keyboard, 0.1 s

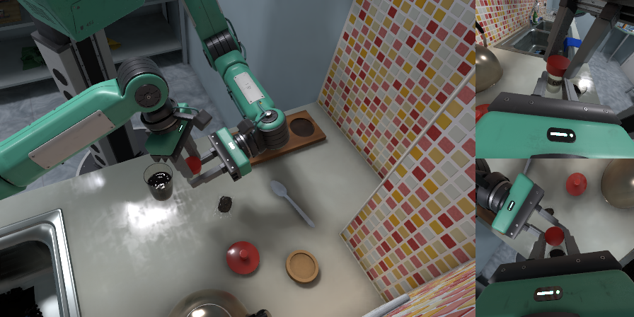R -62 562 386, 33 94 -9, -26 0 -97, 37. L -61 604 384, -85 25 -47, -49 0 87, 29. Base. Camera 755, 5 81 58, 100 -7 0

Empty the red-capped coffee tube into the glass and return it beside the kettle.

R> f5 w1 x36 L> x28
